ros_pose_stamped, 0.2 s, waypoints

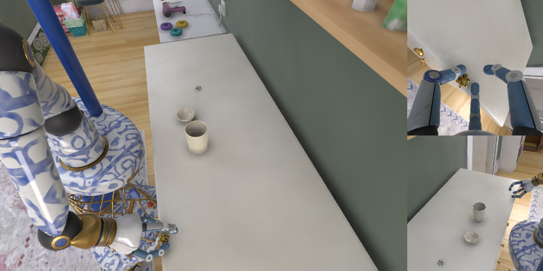R 471 -47 33, 49 53 -69, 87 -40 30, 38, tips 0 -28 147, 23 13 147, -23 13 146. Camera 692 -148 665, -39 52 -76, 84 55 -5
pose: {position: {x: 0.4710, y: -0.0475, z: 0.0327}, orientation: {x: -0.743, y: -0.543, z: -0.384, w: 0.077}}
gripper: {position: 0.0380}
thumb: {thumb_x: 0.0000, thumb_y: -0.0276, thumb_z: 0.1469}
index: {index_x: 0.0230, index_y: 0.0133, index_z: 0.1466}
middle: {middle_x: -0.0232, middle_y: 0.0133, middle_z: 0.1463}

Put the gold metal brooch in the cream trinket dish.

pose: {position: {x: 0.4684, y: -0.0496, z: 0.0398}, orientation: {x: -0.772, y: -0.487, z: -0.392, w: 0.112}}
gripper: {position: 0.0704}
thumb: {thumb_x: 0.0000, thumb_y: -0.0457, thumb_z: 0.1469}
index: {index_x: 0.0390, index_y: 0.0223, index_z: 0.1466}
middle: {middle_x: -0.0392, middle_y: 0.0223, middle_z: 0.1463}
